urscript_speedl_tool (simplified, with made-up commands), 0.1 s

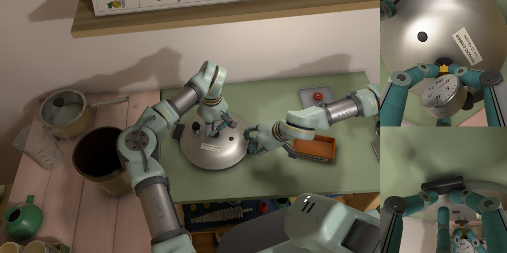R 108 922 574, -45 83 34, -85 -28 -45, 19, tips 0 -17 146, 15 9 146, -15 9 147. L -12 887 610, 0 100 0, -38 0 -93, 15, tips 0 15 145, 13 -7 146, -14 -8 146. Base. Camera 962, -8 82 57, 99 10 0

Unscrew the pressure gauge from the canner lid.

right: speedl(in_tool([-0.013, 0.018, -0.022, 0.00, 0.00, 0.00]), a=5)
right: rq_move(204)
right: set_thumb([0.000, -0.049, -0.007])
right: set_index([0.039, 0.018, 0.000])
right: set_middle([-0.037, 0.020, 0.004])
left: speedl(in_tool([-0.007, 0.008, -0.082, 0.00, 0.00, 0.18]), a=5)
left: rq_move(255)
left: set_thumb([0.000, 0.012, 0.012])
left: set_index([0.011, -0.009, 0.010])
left: set_middle([-0.010, -0.010, 0.010])
set_base([0.000, 0.000, 0.00])
